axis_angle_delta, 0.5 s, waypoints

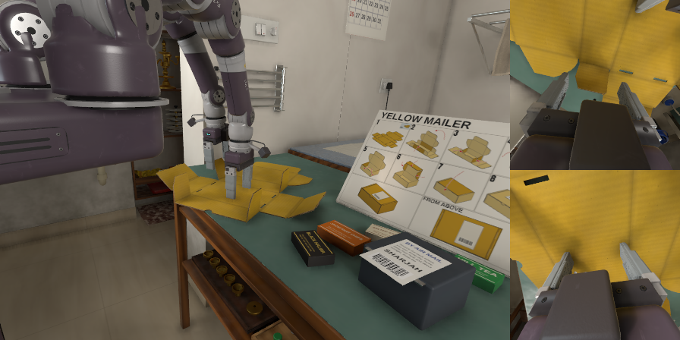R 478 -2 15, 0 0 -100, 96 28 0, 89. L 528 149 66, 12 4 -99, -95 -27 -13, 94. Base. Camera -97 -565 328, 72 63 -30, 67 -75 4

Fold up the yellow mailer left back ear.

right position: 0.0 -0.1 -1.2; rotation: 0.88 0.46 -0.07 0.2; gripper: 9.0
left position: -1.4 -0.6 -3.0; rotation: 0.34 -0.92 0.16 0.4
base: 0.0 0.0 0.0
